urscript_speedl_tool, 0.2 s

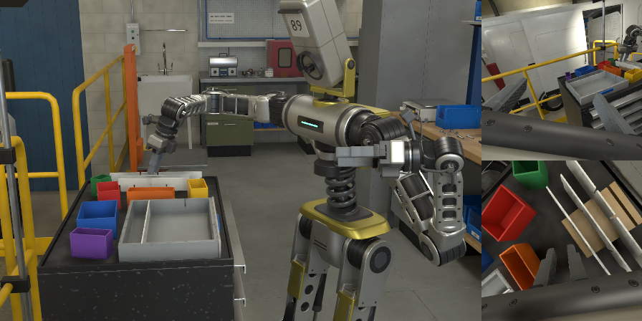R -277 489 1666, -34 94 7, 35 6 94, 20. L 213 300 1108, -98 7 20, 21 41 89, 110. Base. Camera 586, 0 27 96, 100 0 0

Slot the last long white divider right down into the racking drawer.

speedl(in_tool([0.095, 0.221, 0.016, 0.23, 0.16, -0.87]), a=5) # right
rq_move(209) # right
speedl(in_tool([0.000, 0.000, 0.000, 0.00, 0.00, 0.00]), a=5) # left
rq_move(0) # left
set_base([0.000, 0.000, 0.00])
